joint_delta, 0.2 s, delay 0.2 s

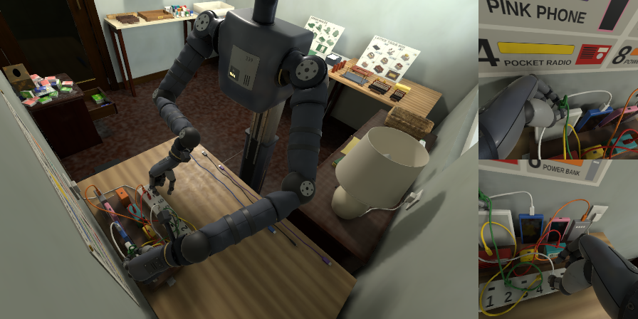R joints 37 13 -73 101 -2 -92 113, 499 29 159, 21 31 -93, 83 -56 0, 13, tips 15 27 124, 15 67 125, 6 43 74, -10 41 66, -21 39 60. L joints 45 34 -49 63 87 -36 17, 680 171 182, 1 -71 -71, -100 -4 3, 0, tips 16 -41 124, 16 -60 125, 7 -45 63, -10 -43 56, -22 -42 51. Torso joints 885. Base. Camera 708 497 856, -56 -42 -72, -69 71 12

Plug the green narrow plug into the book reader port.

R501499501498501501499500t500500500i500500500m500499499r500500500l501500500 L499496500491502499493501t501482492i503518493m500500500r500500500l500500500 B500500500
